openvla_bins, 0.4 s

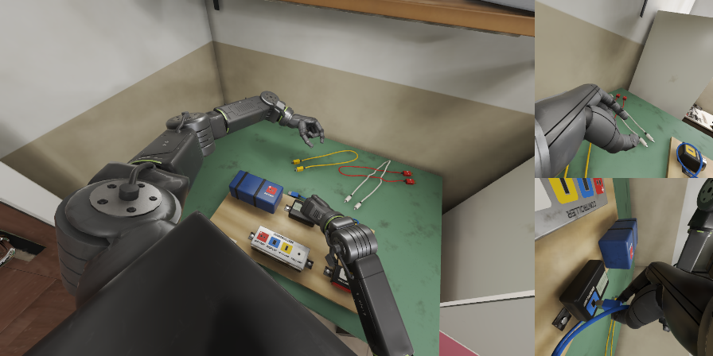R 140 89 609, 29 -7 96, -86 -47 22, 4, tips 11 24 105, 14 44 106, 5 38 53, -8 36 47, -18 35 43. L 159 -116 654, 40 91 -6, -91 39 -18, 15, tips 13 -20 105, 13 -59 105, 5 -36 62, -8 -34 55, -18 -33 49. Base. Head 40 53. Camera 635, 0 -60 -80

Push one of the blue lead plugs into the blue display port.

128 131 133 129 127 129 0 128 128 128 128 128 128 128 128 128 128 128 128 128 128 128 128 128 128 128 128 128 49 128 128 128 128 128 128 128 128 128 128 128 128 128 128 128 128 128 128 128 128
